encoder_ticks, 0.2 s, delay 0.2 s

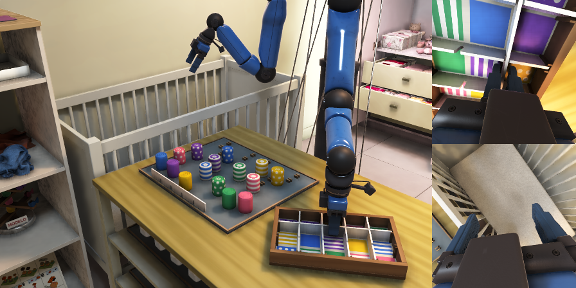R joints 29 -1 143 0 -111 -18, 405 -395 1050, 46 -25 -85, -23 -96 16, 94. L joints 52 26 63 0 -89 -89, 395 615 799, 0 0 -100, -60 -80 0, 15. Torso joints 711. Base. Camera 1108 1369 1555, -38 -82 -43, -90 43 -3
2377,2038,3678,2049,785,1846,94,2638,2343,2766,2050,1035,1038,15,711,0,0,2048

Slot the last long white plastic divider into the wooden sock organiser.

2377,2038,3678,2049,785,1846,94,2638,2340,2821,2050,983,1039,15,711,0,0,2048
